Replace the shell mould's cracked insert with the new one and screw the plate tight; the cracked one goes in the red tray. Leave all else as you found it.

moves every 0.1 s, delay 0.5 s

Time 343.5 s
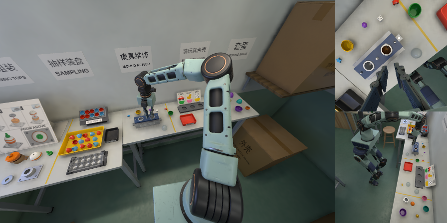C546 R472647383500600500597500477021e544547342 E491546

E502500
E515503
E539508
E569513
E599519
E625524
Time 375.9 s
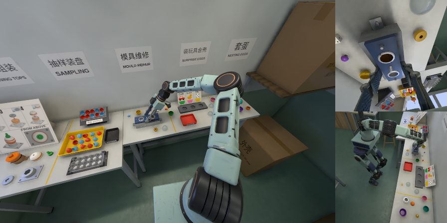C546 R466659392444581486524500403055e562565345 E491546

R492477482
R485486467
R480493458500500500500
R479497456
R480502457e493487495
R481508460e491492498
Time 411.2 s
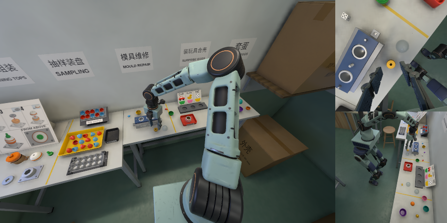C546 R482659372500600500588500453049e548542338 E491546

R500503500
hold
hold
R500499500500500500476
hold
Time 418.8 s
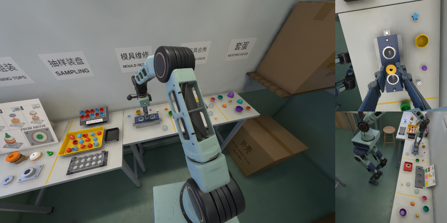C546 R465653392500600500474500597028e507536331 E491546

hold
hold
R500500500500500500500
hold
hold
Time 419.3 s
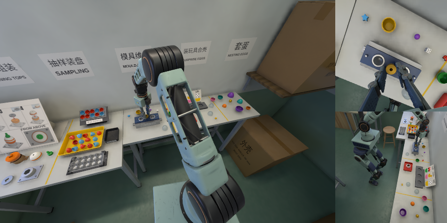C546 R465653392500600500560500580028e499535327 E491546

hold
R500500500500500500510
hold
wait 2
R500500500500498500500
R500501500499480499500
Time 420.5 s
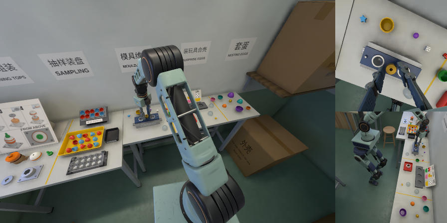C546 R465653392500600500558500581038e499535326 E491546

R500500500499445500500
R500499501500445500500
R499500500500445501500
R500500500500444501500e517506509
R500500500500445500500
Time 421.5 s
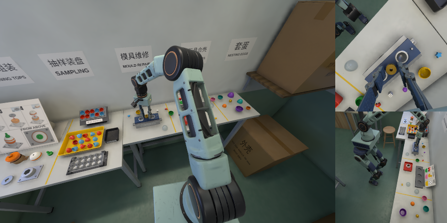C546 R465654391500600500401500515038e513538335 E491546

R501500500500444500500
R499500500500445500500
R499500500499445500500e514513509
R500499500499445500500
R501500500500444501500
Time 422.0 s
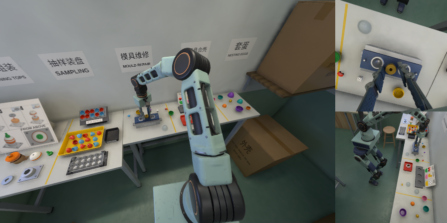C546 R465654391500600500437500423038e521542339 E492546

R500500500500444501500
R500500500500444500500e511514507
R500500500500445500500
R500500500500445501500
R500500500500446501500
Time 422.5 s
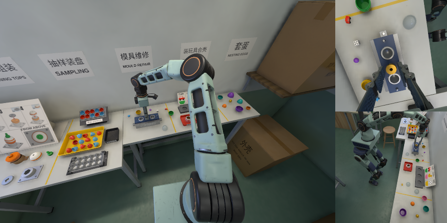C546 R465654391501600500535499406038e528548343 E491546

R500501500500463500500
R500500500500485500500
hold
R500500500500500500483
hold
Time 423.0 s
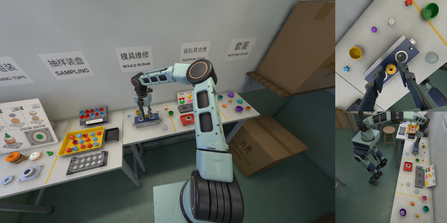C546 R465653392500600500599500483038e534554346 E491546

hold
hold
hold
hold
R500500500500502500491
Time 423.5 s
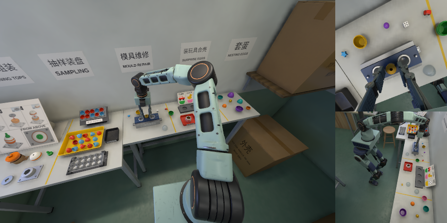C546 R465654391500600500600500507035e535556347 E491546

R500500500500519500500
R500500500500541500500e495493497
R500500500500552499500
R500501500500555499500
R500501500500556499500e490489494
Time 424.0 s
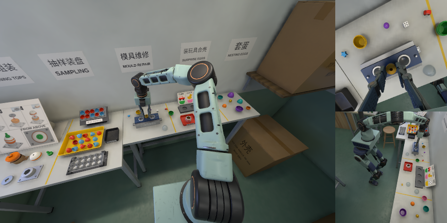C546 R465654391500600500600500506029e535556347 E491546

R500501500500555499500
R500501500500556499500
R500501500500556499500e488490494
R500501500500556499500
R500501500500556499500
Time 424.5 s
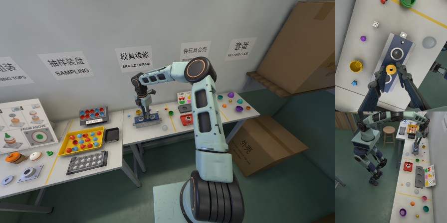C546 R465654392500600500573500432029e532551345 E491546

R500501500500555499500
R500501500500555500500e488493494
R500501500500556500500
R500501500500556500500
R500501500500556499500
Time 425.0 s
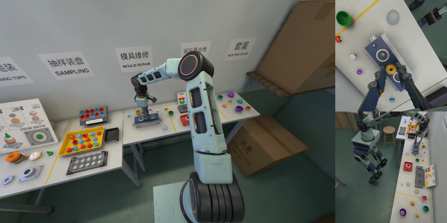C546 R465654392500600500477500403029e526545342 E491546

R500502500500555499500
R500502500500556500500e488495494
R500502500500555499500
R500502500500555499500
R501502500500555499500
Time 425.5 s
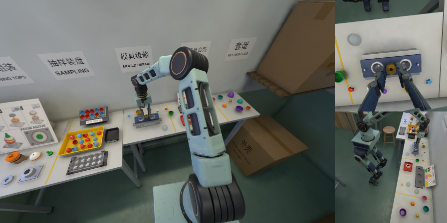C546 R465653392500600500404500471029e519540337 E491546

R501502499500556499500
R501502499500556499500e486497493
R501502499500555499500
R501502500500555499500
R501502500500555498500
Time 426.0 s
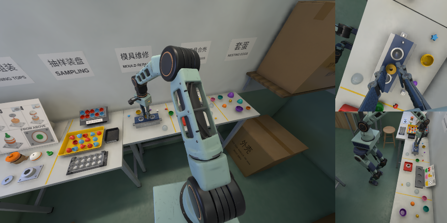C546 R465654392500600500427500568029e511537333 E491546

R501502500499553498500
R501502500500536499500
R501502499500515500500
hold
hold
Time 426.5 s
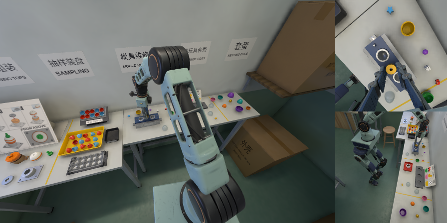C546 R465654392499600500523500597029e503535329 E491546

R500500500500500500500
hold
hold
hold
R500500500500499500510
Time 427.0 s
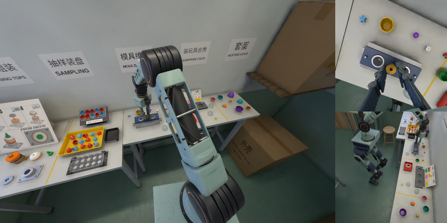C546 R465654392500600500562500578029e498535326 E491546

R500500500500499500509
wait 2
R500500500500495500500
R500501500500474500500
R501502500500454500500
R500501500500446500500
R500500500500445500500
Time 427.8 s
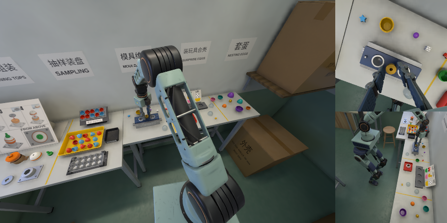C546 R465654392500600500561500579038e498535326 E491546

R500500500499444500500
R500500500499444500500e517504510
R500500500500445501500
R500500499500446501500
R500500499500444500500
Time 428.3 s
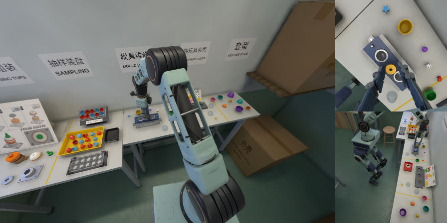C546 R465654391500600500509500600038e502536328 E491546

R500500500500444500500
R500500501499446501500
R500500500499445500500e517508510
R500500500500444500500
R500500500500445501500
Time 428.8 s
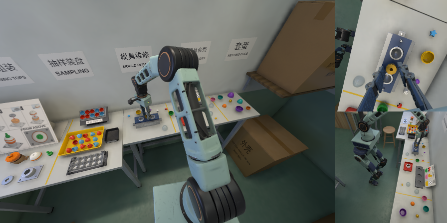C546 R465654391500600500419500558038e510537333 E491546

R500500500500445501500
R500500500500445500500
R499500500500444500500
R500500500500445500500e514512509
R500500500500445500500
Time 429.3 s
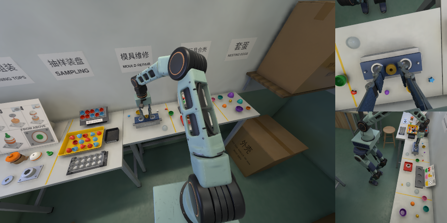C546 R465654391501600500409501459038e518541337 E491546

R500500500499445500500
R500500500500445500500
R500500500500444501500
R500500500500444501500e512513507
R500500501500444500500
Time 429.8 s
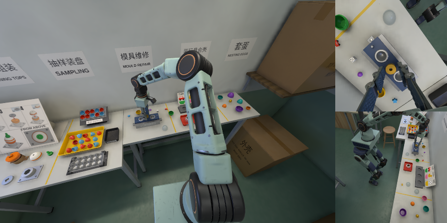C546 R465654391500600500490500400038e525545342 E491546

R500500500500445500500
R500500500500451500500e509512506
R500500500500471500500
R500500500500490500500
hold
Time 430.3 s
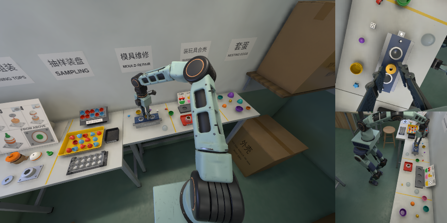C546 R465654391500600500581500442038e532551345 E491546

R500500500500500500483
hold
hold
hold
hold
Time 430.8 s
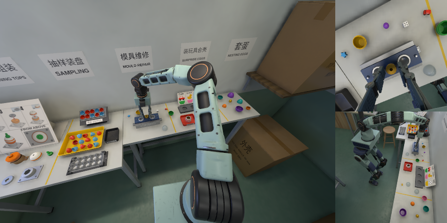C546 R465654391501600500600499506038e535556347 E491546

hold
R500500500500505500500
R500500500500525500500
R500500500500546500500
R500501500500554500500
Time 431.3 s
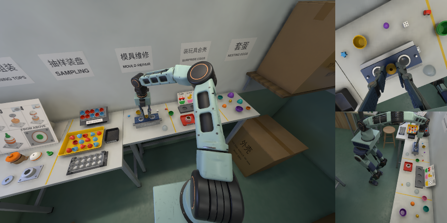C546 R465654391501600500600499506029e535556347 E491546

R500501500500555500500e491490495
R500501500500555499500
R500501500500556499500
R500501500500555499500e489490494
R500501500500556499500
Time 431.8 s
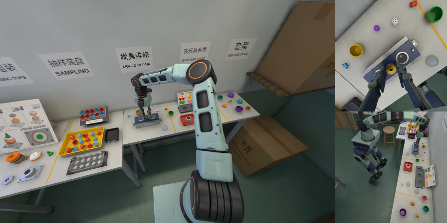C546 R465654392500600500596500470029e533553346 E491546

R500501500500556499500
R500501500500556499500
R500501500500556499500e488492493
R500501500500556500500
R500502500500555500500
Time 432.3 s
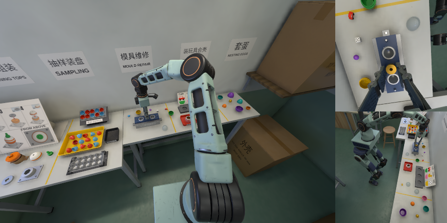C546 R465654392500600500523500403029e528547343 E491546

R500502500500555499500
R500502500500556499500
R500502500500555499500e487495493
R500502500500555499500
R500502500500555499500
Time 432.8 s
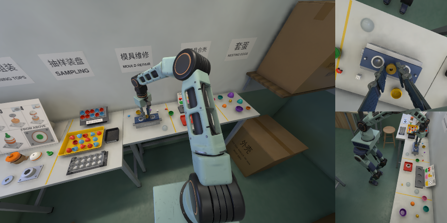C546 R465654392500600500427500432029e521542339 E491546

R500502500500555499500
R501502500500555499500
R501502500500556499500
R501502500500556499500e486499494
R501502500499556498500
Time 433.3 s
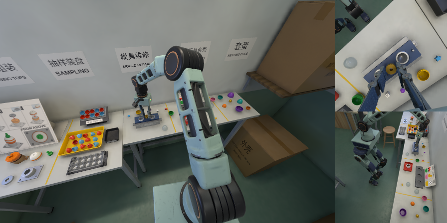C546 R465654392500600500404500529029e513538335 E491546

R501502500499556499500
R501502499500556499500
R501502499500550499500
R501502500500530499500
R501502500500510499500
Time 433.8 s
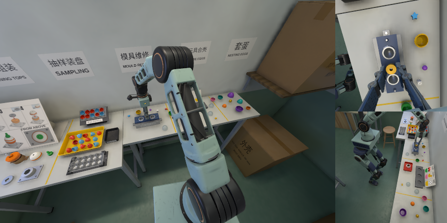C546 R465654392499600500476500597029e505536330 E491546

hold
hold
R501502500500499499510
R501502500500499499509
hold
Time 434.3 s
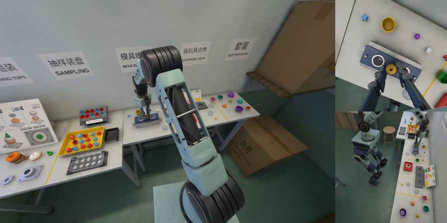C546 R465654392500600500560500580029e498535326 E491546

hold
R500500499500495500500
R500500499500475500500
R500500500499454500500e515501509
R500500500499446501500
